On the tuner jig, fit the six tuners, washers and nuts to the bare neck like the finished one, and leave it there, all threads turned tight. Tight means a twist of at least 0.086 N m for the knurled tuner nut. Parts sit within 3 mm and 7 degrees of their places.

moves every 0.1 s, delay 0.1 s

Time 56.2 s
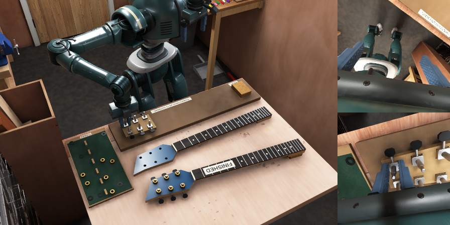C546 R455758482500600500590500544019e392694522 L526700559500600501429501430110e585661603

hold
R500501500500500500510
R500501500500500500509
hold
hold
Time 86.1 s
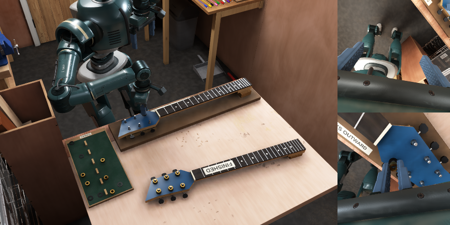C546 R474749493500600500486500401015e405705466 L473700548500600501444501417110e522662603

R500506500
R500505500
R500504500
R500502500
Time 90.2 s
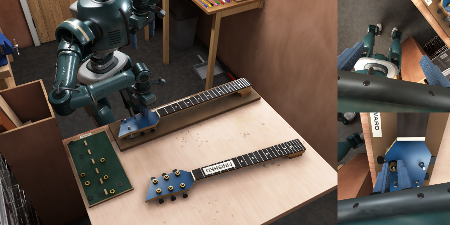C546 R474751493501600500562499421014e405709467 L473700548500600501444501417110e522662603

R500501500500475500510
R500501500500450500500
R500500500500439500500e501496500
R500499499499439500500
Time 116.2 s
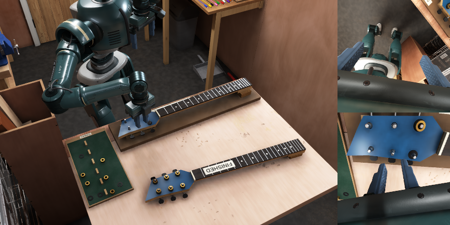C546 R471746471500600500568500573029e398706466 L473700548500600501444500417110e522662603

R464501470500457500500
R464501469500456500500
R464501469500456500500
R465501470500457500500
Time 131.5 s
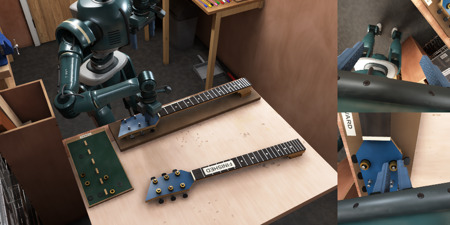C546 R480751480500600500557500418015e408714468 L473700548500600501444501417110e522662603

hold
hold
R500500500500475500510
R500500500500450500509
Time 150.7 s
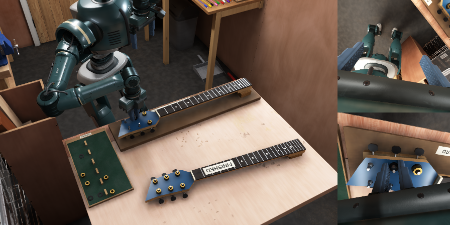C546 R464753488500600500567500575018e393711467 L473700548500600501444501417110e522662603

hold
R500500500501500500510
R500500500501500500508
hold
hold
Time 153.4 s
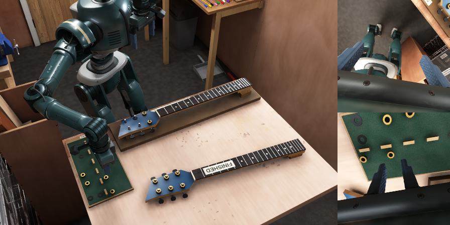C546 R442753423501600501448500585029e383707468 L473700548500600501444501417110e522662603

R499510500
hold
R500500500
hold
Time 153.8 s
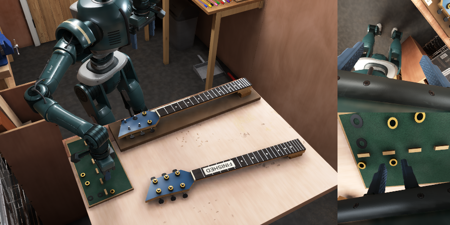C546 R441758422501600500445500584029e383707469 L473700548500600501444501417110e522662603

hold
R501505500
R500510500
R500513500
R499511500
R500507500
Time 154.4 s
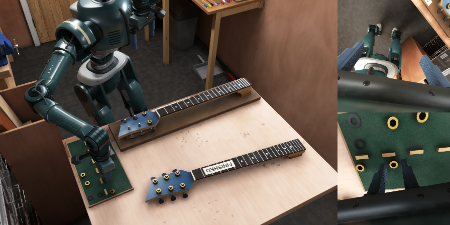C546 R442762422501600500445500584029e383708469 L473700548500600501444501417110e522662603

hold
hold
R500500500501500501481
hold
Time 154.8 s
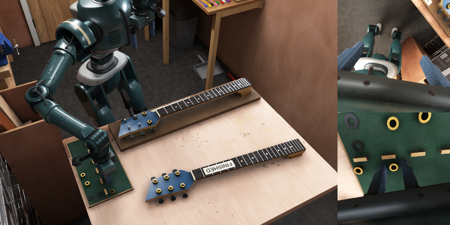C546 R442763422501600500445501584029e383708469 L473700548500600501444501417110e522662603

R500500500500500500500
hold
hold
hold
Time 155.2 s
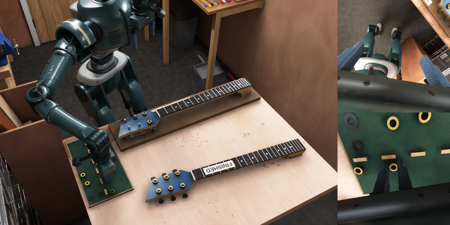C546 R442763422501600500445500584015e383709469 L473700548500600501444501417110e522662603

R500492499500500500494
R500483500500499500500
R502472503500493500500
R504465509500484500500
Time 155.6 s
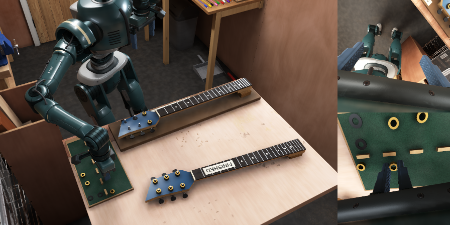C546 R442759422501600500444500583015e383708469 L473700548500600501444501417110e522662603

R507465518500473500500
R510471528500464500500
R513482537500460500500
R515491542501459500500
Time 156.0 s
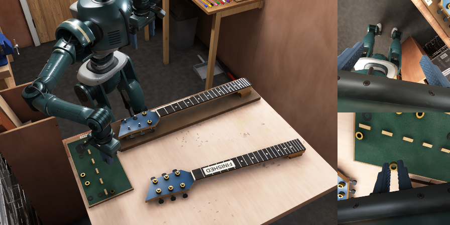C546 R445746431501600500415501552015e382705469 L473700548500600501444501417110e522662603

R516497546501457500500
R518500548501454500500
R518500549501453500500
R518500550501454500500
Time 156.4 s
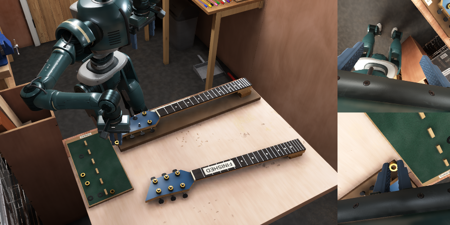C546 R452744450500600500400500490015e380705469 L473700548500600501444501417110e522662603

R518500550501454500500
R517500549500454500500
R516500546500457499500
R515500542501463500500e518502497
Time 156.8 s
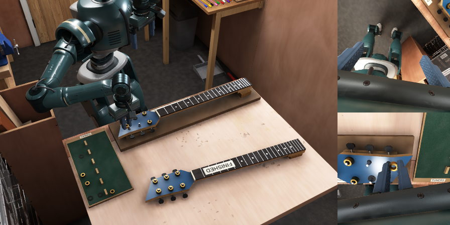C546 R459744471500600499428500430015e385706468 L473700548500600501444501417110e522662603

R512500534501475500500e516499497
R510501526500486500500e514501498
R507504519500494500500
R505505515
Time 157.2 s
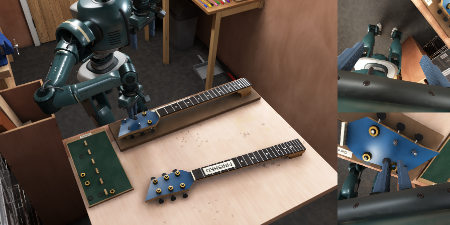C546 R464745484501600500455500411015e392707467 L473700548500600501444501417110e522662603

R502505508
hold
R500500500
hold
hold
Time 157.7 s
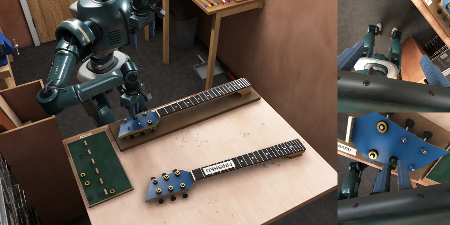C546 R464746487500600500455500411015e394708467 L473700548500600501444501417110e522662603

R500501500
R500504500
R499505500
R499505500
R500505500
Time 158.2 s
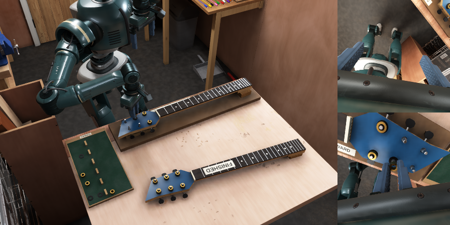C546 R464748487500600500455500411015e394708467 L473700548500600501444501417110e522662603

R500506500
R500506500
R500505500
R500504500
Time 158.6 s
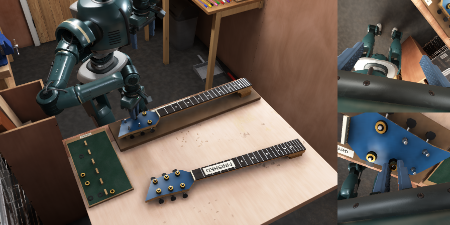C546 R464750487500600500455500411015e394709467 L473700548500600501444501417110e522662603

R500505500
R500504500
R500500500
hold
hold
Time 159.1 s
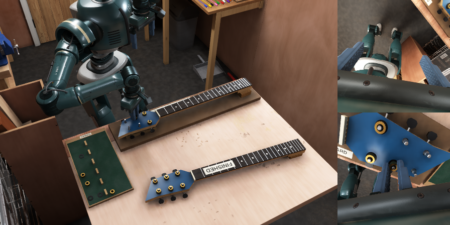C546 R464751487500600500455500411015e393709467 L473700548500600501444501417110e522662603

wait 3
R500500500500504500500
R500500500500524500500
R500500500500546500500
R500500500500558500500
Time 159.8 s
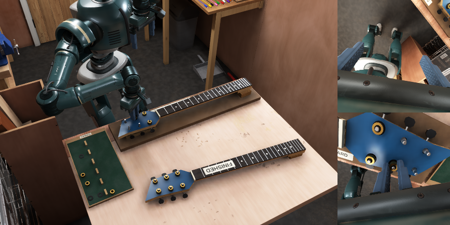C546 R464751487500600500443500418015e393710467 L473700548500600501444501417110e522662603

R501500500500560500500
R501500500500560500500
R501500500500560499500
R501500500500561499500
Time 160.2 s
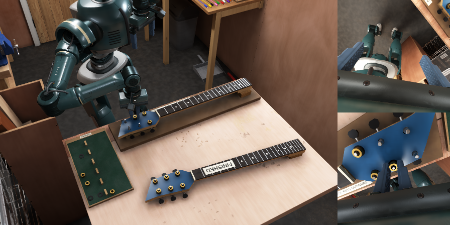C546 R464751487500600500401500488015e394711467 L473700548500600501444501417110e522662603

R501500500500560500500e501499500
R500500500500560500500
R500500500500560500500
R500500500500561500500
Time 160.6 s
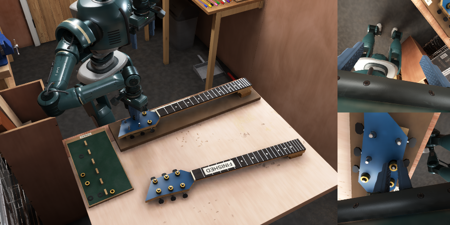C546 R465751487500600500427500568015e394711467 L473700548500600501444501417110e522662603

R500500500500560500500
R500500500500560500500
R500500500500560500500e501499500
R500500500500561500500
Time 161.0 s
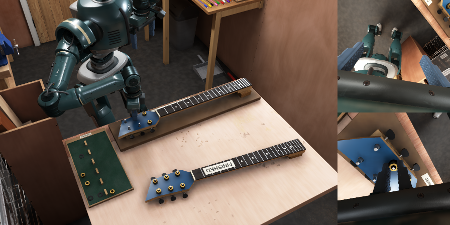C546 R465751487500600500505500600015e394712468 L473700548500600501444501417110e522662603

R500500500500561500500
R500500500500560500500
R500500500500560500500
R500500500500560500500
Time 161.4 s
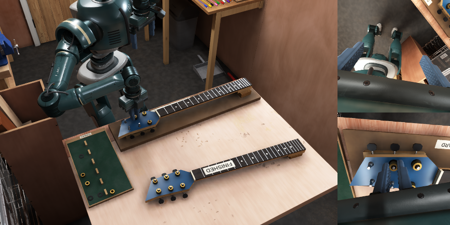C546 R465751487500600500580500560015e394712468 L473700548500600501444501417110e522662603

R500501500501560500500e500498500
R500501500501561500500
R499501500500561500500
R500501500500561500500
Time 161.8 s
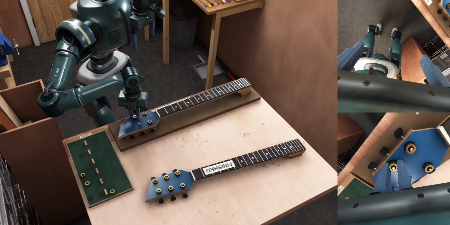C546 R464751487500600501598500478015e394712468 L473700548500600501444501417110e522662603

R500501500500557500500
R500501500501536500500
R500500500500514500500
hold
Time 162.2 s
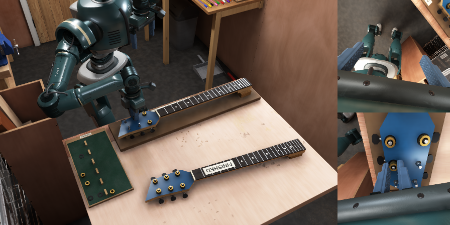C546 R464751487501600500557500418015e394713468 L473700548500600501444501417110e522662603

hold
R500500500500475500510
R500500500500451500509
R500500500500439500500
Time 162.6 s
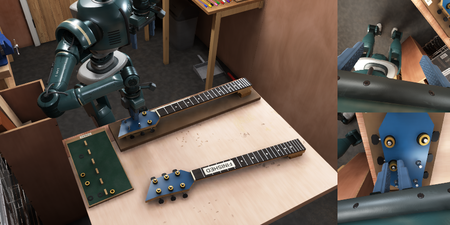C546 R464751487501600500565500424017e394713468 L473700548500600501444501417110e522662603

R500500500500438500500
R500500500500438500500
R500500500499438500500e499496499
R500500500499438499500
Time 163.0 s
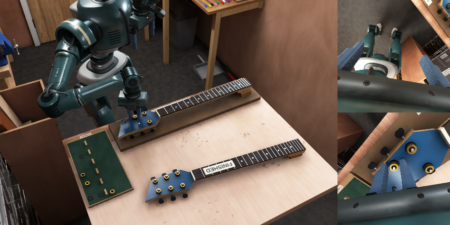C546 R464751487500600501600500502024e394712468 L473700548500600501444501417110e522662603

R500500500500439499500
R500500500500439500500
R500500500500439500500
R501500500499438500500
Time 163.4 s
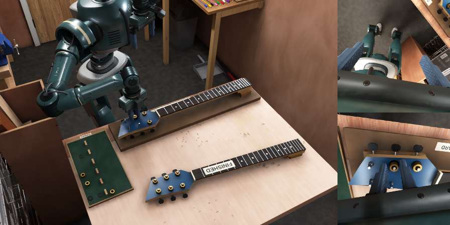C546 R464751487501600500562499579024e393711467 L473700548500600501444501417110e522662603

R501500500500438499500
R500500500500438500500
R500499500500438500500
R500499500499438499500
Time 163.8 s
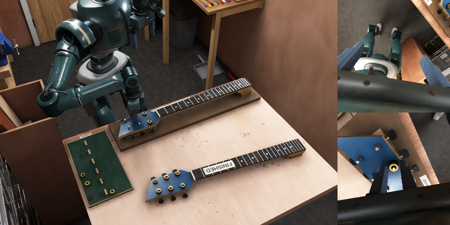C546 R464751487501600500477500597024e394711467 L473700548500600501444501417110e522662603

R500500500500438499500e499497500
R500500500500438500500
R500500500500439500500
R500500500499438500500
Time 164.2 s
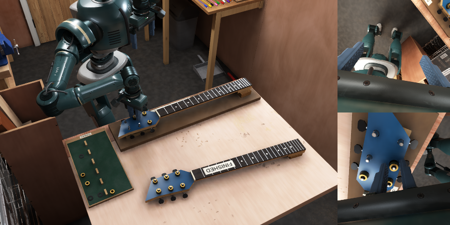C546 R464751487501600501410501543024e393711467 L473700548500600501444501417110e522662603

R500500500499438500500
R500500500500439500500
R500500500500439500500
R500500500500438499500e500496500
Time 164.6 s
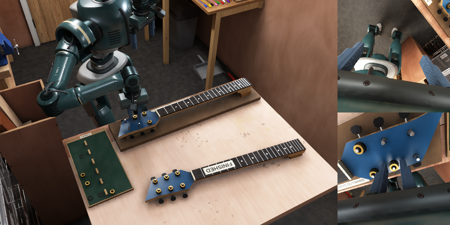C546 R465751487501600500410501457024e394711467 L473700548500600501444501417110e522662603

R500500500500438499500
R500500500500439500500
R500500500499447500486
R500500500500487500500
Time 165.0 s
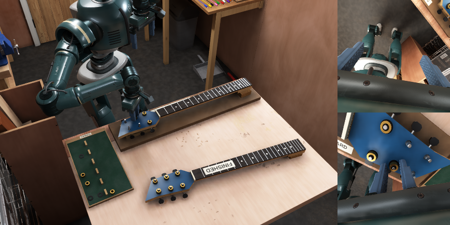C546 R464751487501600501476501403024e393710467 L473700548500600501444501417110e522662603

R500500500500532500500
R500500500500557500500
R500500501500562500500
R500500501501561500494e500498500
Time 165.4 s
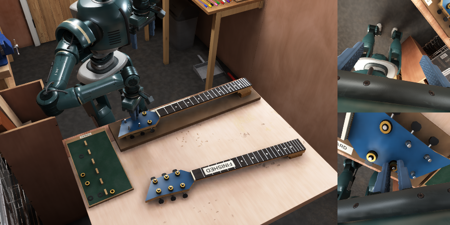C546 R465751487501600500454501411015e393710467 L473700548500600501444501417110e522662603

R500500501501562500504
R500500500501562500500
R500500500501561500500
R500500501501561500500
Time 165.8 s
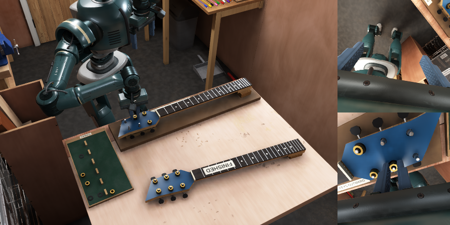C546 R464751487501600500402501480014e393710467 L473700548500600501444501417110e522662603

R501500501500562500500
R501500501500562501500
R500500500501562500500
R500500500501562500500e499498500
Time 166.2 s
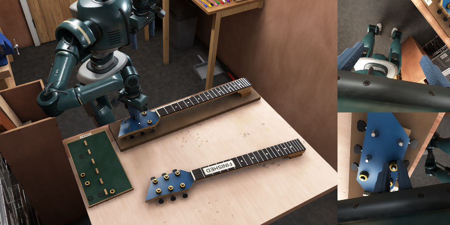C546 R464751487501600500422500563014e394711467 L473700548500600501444501417110e522662603

R500500500500562500500
R500500500500562501500
R500500500500562500500
R500500500500562500500
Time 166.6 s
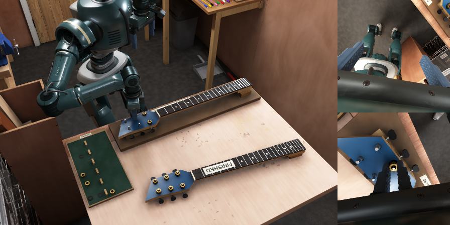C546 R464751487501600500500500600014e394711467 L473700548500600501444501417110e522662603

R500500500501562500500
R500500500501561500500
R500500500500562500500e501499500
R500500500500562501500
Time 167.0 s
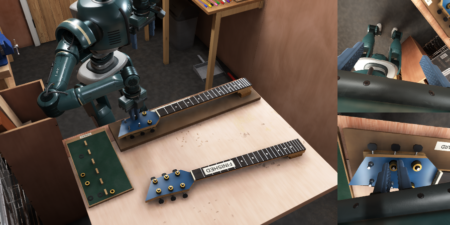C546 R464751487501600500578499562014e394712468 L473700548500600501444501417110e522662603

R500500500501562500500
R500500501501561500500
R500500501500562500500
R501500501501562501500
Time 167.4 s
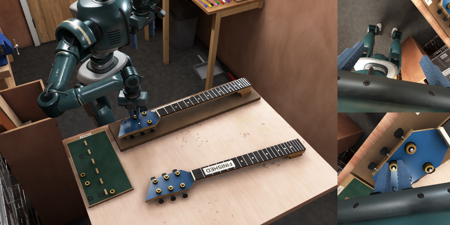C546 R464751487501600500598499478014e394712468 L473700548500600501444501417110e522662603

R501500500501558500500e501499500
R500500500501537500500
R500500500500514500500
hold
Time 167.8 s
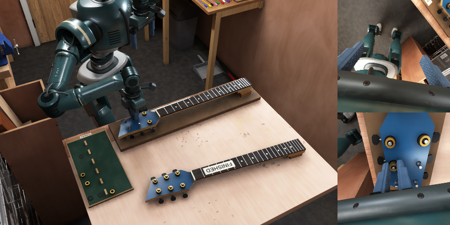C546 R464751487501600501556500417014e394712468 L473700548500600501444501417110e522662603

hold
R501500500500475500510
R501500500500450500500
R500500500500439500500
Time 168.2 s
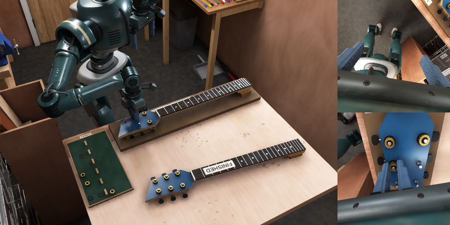C546 R464751487500600500565500424014e394712468 L473700548500600501444501417110e522662603

R500500500500439500500
R500500500500439499500
R500500500500438499500
R499501500500438500500
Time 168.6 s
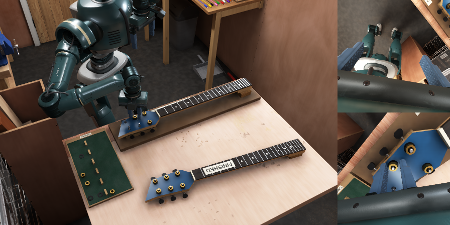C546 R465751487500600501600500501024e394712468 L473700548500600501444501417110e522662603

R500500500500438500500
R500500500500438499500
R500500500500438499500e498494499
R500500500500438500500
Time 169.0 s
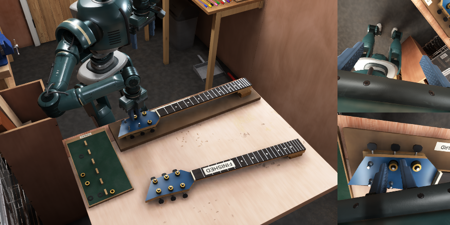C546 R465751487500600501562499579024e394712468 L473700548500600501444501417110e522662603

R500500500500439500500
R500500500500438499500
R500500500500438499500
R500500500500438499500
